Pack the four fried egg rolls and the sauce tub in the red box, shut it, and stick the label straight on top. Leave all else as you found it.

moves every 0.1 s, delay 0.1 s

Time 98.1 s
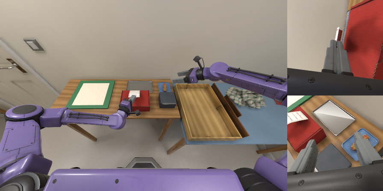C551 R554604371432557547557500582070e621549271 L484629351534521592500597477000e390583289 E500552

L500501501
L500509500501500500500
L500517500
L501521499502500500500
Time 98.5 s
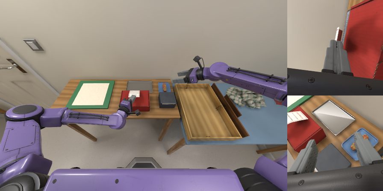C551 R554604371433557547557500582070e621549271 L484630351534521592500597478000e390585290 E500552

L501520498
L500519495
L500517495
L500517494
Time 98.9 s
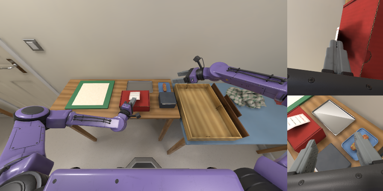C551 R554604371432557547557500582070e620549270 L484637350534520592500598479000e392588290 E500552

L500515495500500500510
L500510497500500500508
L500503499500500500513
L500498500
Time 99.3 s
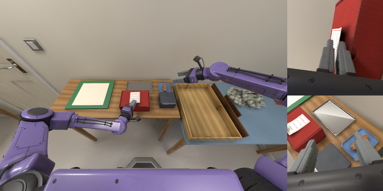C551 R554604371433557547557500582070e621549271 L484642349534519592500598479008e393590290 E500552

L500497498
L500497491
L500497484
L500497478
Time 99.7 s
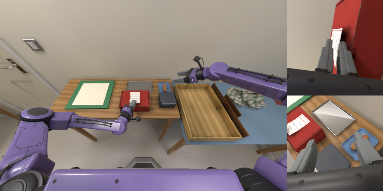C551 R554604371432557547557500582070e621549271 L485641348534520592500598479013e393590290 E500552

L500496477e495505494
L500498484
L500499492
hold
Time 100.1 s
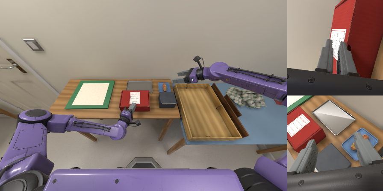C551 R554604371432557547557500582070e621549271 L485640341534520592500598479013e391591289 E500552

hold
L500498512494498503496
L499496522487496506494
L499493531482495508500
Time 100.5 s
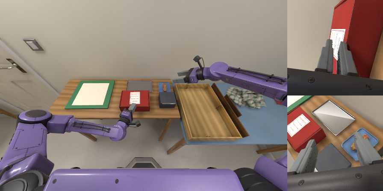C551 R554604371433557547557500582070e621549271 L484640342532523592499597476005e392589290 E500552

L500494532481495509495
L500494534481495509500
L499495535482495508500
L499498537485495506500e515484513
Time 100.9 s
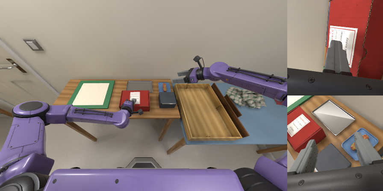C551 R554604371433557547557500582070e621549271 L484638354523546586491589455000e396579295 E500552

L499502539489497504500e516494511
L499507540493498503500e514501509
L499511538
L499520526
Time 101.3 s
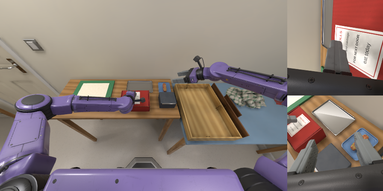C551 R554604371433557547557500582070e621549271 L484638366517557581488582445000e400578298 E500552

L499525513
L499511503
L499493497
L499490488
